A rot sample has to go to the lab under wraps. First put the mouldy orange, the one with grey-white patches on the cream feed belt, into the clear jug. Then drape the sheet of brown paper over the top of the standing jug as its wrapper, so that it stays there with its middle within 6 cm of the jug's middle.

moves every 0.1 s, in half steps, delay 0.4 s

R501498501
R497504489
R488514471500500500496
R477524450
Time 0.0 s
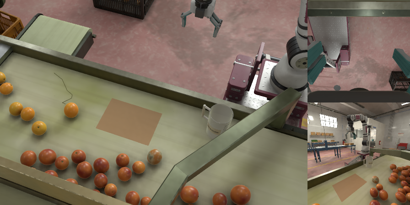C556 R541741496501600500407501535120e626662484

R469534432500500500497
R463540421
R463540419499500501497
R463540419
R463542416499500501497
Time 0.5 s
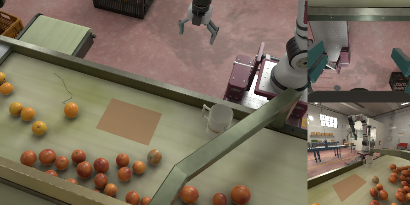C556 R536747486501600500407501535113e621663482

R463544416
R463542419500500500497
R461542417
R463540419499500501497
R464540417
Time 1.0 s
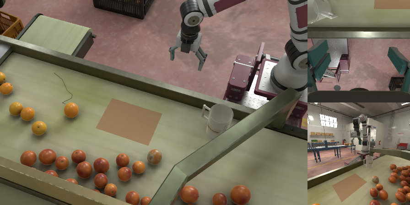C556 R526759463501600500407501536106e607668476

R461542414
R461542417499502501497
R463542419499502501495
R464540420
R464540420
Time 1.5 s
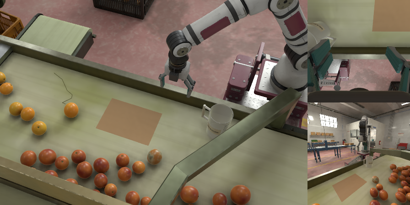C556 R515771439501600500407501536100e592678466

R463544419
R463546421499500501495
R464554423
R466558430
R474566445
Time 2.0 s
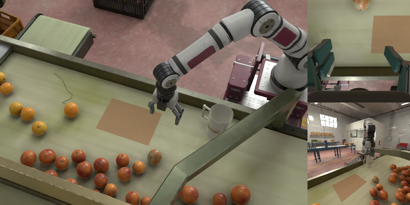C556 R504784417501600500407501536095e578693453

R484576464
R493572483
R498554496499500501497
R500528503
hold
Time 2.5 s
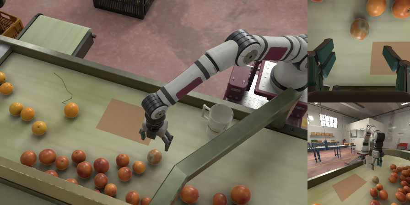C556 R496803399501600500407501536090e568714441

R501498501
hold
hold
hold
hold
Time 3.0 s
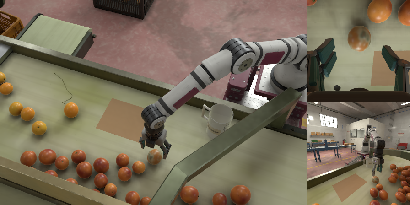C556 R495811399500600500407500536087e567718440

hold
R503494503
R504492504
R503492503
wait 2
R501514501500500500497
R502532504500500500492
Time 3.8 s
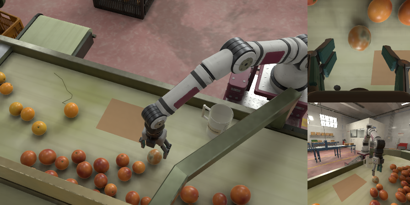C556 R496811399500600500407500536087e567717440

R502544504
R500544503500500503496
R502540504
R503532503500500500500
R500516503
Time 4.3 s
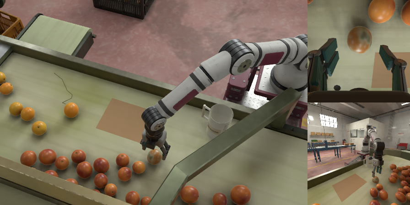C556 R496817399501600500407501536079e565720440

R501502501
hold
R503496500500500500491
R501496501
R501496501
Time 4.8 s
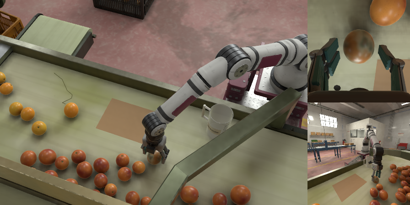C556 R496825400500600500407500536075e564724439

hold
R501496501500500500490
hold
hold
hold
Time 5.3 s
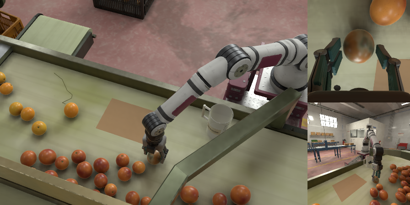C556 R496825400500600500407500536066e564724439

hold
hold
R506472503
R510444504499500499500
R513416506497500497500
R516400509497500495500
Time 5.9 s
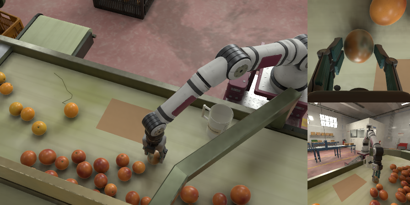C556 R496825400500600500407500536059e564724439

R520392510498500493500
R526390513500500494500
R538400521498498493500e529436534
R554410530497498492500
R570430539497500492500
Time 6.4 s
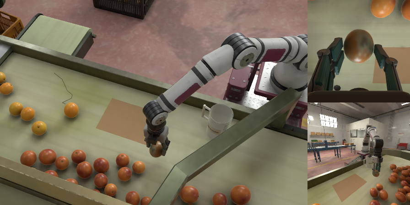C556 R499803401503600498407504537059e569711443

R585448543498500490500
R593468549498500490500
R595486550498500490500
R596496551498498490500
R598500553498498490500
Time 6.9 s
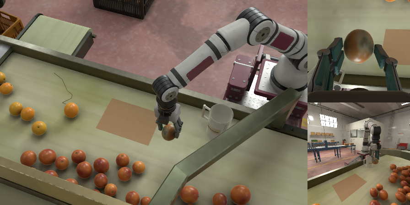C556 R515783410510599496407511536059e580690454

R599500551497500492500
R596500551497500492500
R595502550498500490500
R588502549498500490500
R572500537498500493500
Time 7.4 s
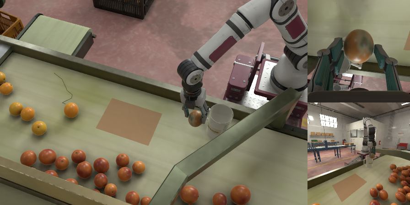C556 R541782423517598493408519535059e596675464

R547498526498500496500
R525498514
hold
hold
R500496500
